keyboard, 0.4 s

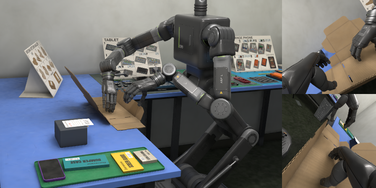R -138 606 1836, -13 99 -6, 32 -2 -95, 77, tips 14 -1 124, 19 91 125, 4 91 125, -12 93 122, -27 93 108. L -19 526 1696, -38 92 -6, 85 37 38, 61, tips 15 -8 124, 21 -84 125, 4 -84 125, -12 -84 122, -27 -86 109. Base. Camera 623, 1 28 96, 100 -4 0

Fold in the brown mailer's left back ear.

R> s1 x14 thumb 0 -2 0 index 0 1 -1 middle 0 2 0 L> d5 f12 s62 i6 e2 l1 x1 thumb 0 -1 0
